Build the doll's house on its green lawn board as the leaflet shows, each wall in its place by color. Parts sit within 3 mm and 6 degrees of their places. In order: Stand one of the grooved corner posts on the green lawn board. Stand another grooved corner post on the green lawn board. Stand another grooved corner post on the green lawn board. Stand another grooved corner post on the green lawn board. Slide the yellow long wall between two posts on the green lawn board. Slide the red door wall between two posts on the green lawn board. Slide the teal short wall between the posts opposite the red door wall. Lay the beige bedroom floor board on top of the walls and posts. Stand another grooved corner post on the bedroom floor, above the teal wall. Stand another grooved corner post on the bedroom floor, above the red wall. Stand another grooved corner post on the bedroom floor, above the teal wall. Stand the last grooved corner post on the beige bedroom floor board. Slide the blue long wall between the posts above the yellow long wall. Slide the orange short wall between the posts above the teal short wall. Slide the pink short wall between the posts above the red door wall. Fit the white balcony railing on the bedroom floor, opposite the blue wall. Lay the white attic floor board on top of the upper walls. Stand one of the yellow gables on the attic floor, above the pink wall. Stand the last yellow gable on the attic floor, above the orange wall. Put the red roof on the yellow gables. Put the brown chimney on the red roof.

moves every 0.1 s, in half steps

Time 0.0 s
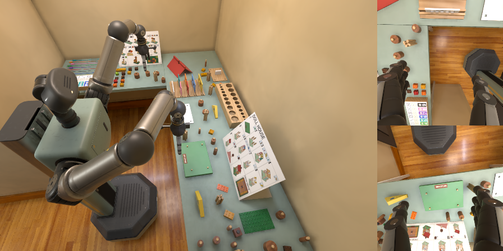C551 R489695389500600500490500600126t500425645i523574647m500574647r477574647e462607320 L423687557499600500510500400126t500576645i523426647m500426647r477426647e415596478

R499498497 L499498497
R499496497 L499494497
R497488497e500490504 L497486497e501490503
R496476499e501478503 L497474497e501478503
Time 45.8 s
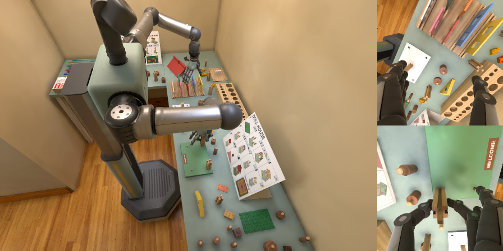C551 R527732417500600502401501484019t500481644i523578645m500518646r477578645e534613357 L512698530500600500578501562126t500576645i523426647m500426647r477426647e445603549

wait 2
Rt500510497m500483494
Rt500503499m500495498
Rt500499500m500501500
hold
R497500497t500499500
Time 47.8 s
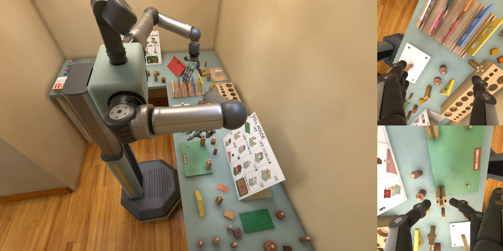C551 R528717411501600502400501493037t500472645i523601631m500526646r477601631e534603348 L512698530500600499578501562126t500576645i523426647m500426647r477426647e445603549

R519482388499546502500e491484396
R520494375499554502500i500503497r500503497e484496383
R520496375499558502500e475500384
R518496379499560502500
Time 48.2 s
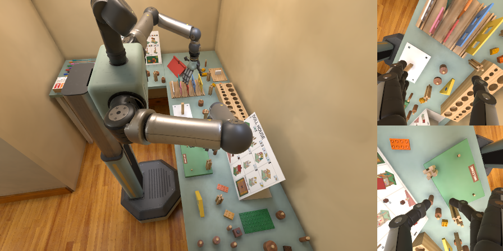C551 R533714386501600502405500531037t500472645i523601631m500526646r477601631e531600323 L512698530500600500578500562126t500576645i523426647m500426647r477426647e445603549

R518498381497560501500e459522386
R519496384497560501500e451524393
R519496382497560501500e444510399
R519496384498560499500e438516407
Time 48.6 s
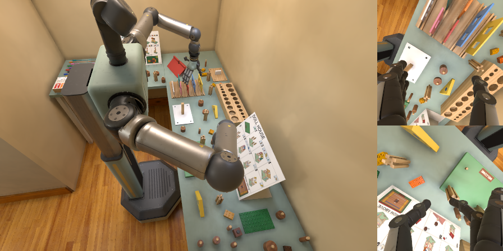C551 R537713360500600501429500570037t500472645i523601631m500526646r477601631e520604298 L512698530500600499578501562126t500576645i523426647m500426647r477426647e445603549

R519498384498558499500e433524414
R516500389497550501500
R517502402500542500500
R515512417500534500500
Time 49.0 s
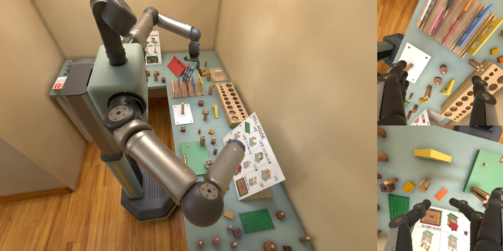C551 R542713337500600500461500592037t500472645i523601631m500526646r477601631e505608282 L512698530500600500578500562126t500576645i523426647m500426647r477426647e445603549

R510524432498526499500
R507530455498518499500
R503532473498510499500
R501528487498504499500
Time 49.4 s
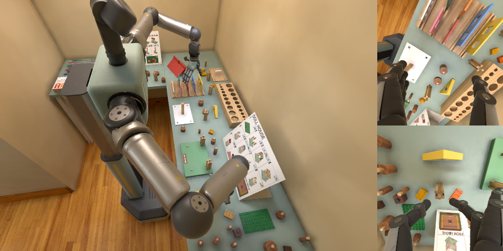C551 R544720326500600500475500597037t500472645i523601631m500526646r477601631e501611278 L512698530500600500578500562126t500576645i523426647m500426647r477426647e445603549

R498520495
R498508499
hold
hold
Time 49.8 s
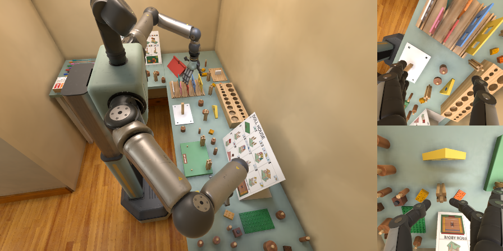C551 R544723325500600499475501597037t500472645i523601631m500526646r477601631e501612278 L512698530500600500578500562126t500576645i523426647m500426647r477426647e445603549

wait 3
R497498501
hold
hold
R500504500
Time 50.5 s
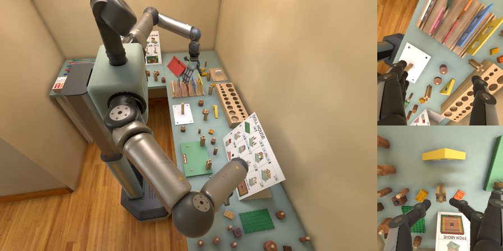C551 R544722325500600499475501597037t500472645i523601631m500526646r477601631e501612278 L512698530500600500578500562126t500576645i523426647m500426647r477426647e445603549

R505524502502500501500
R509544504502498501500e519526517
R507550503e514530513
R500546500e512524512
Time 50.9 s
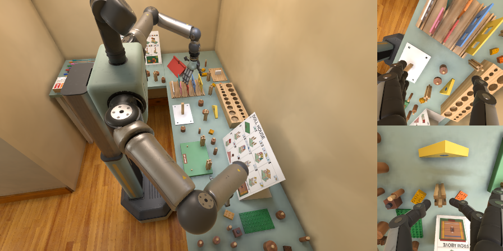C551 R545730326499600500475500597037t500472645i523601631m500526646r477601631e504616281 L512698530500600500578500562126t500576645i523426647m500426647r477426647e445603549

R496534498
R496520498
R498510499
hold
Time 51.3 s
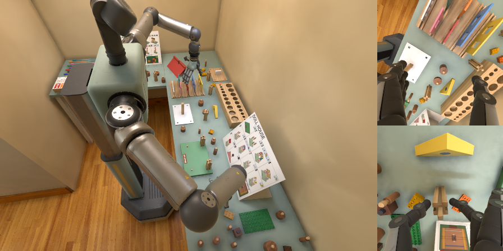C551 R545736326500600500475500597037t500472645i523601631m500526646r477601631e505619282 L512698530500600500578500562126t500576645i523426647m500426647r477426647e445603549

hold
hold
Rt500503500i500502498m500497500r500502498
Rt500505500m500495500
hold
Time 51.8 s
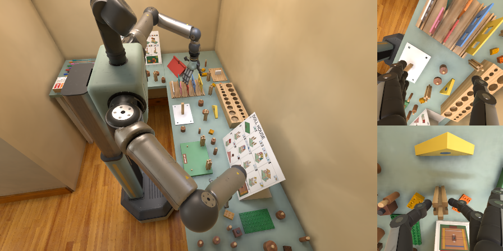C551 R545736326500600500475500597031t500475645i523600632m500523646r477600632e505619282 L512698530500600500578500562126t500576645i523426647m500426647r477426647e445603549

Rt500505500m500496500
Rt500505500m500496500
Rt500505500m500496500
Rt500505500m500495500
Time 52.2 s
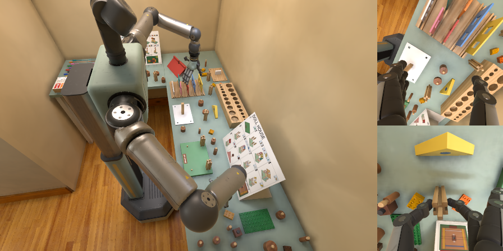C551 R545736326500600500475500597023t500479645i523600632m500520647r477600632e505619282 L512698530500600500578500562126t500576645i523426647m500426647r477426647e445603549

Rt500504499m500493498
Rt500513495i500499500m500479491r500499500
Rt500521490i500497503m500467482r500497503
R497482501t500523489i500495504m500465481r500495504
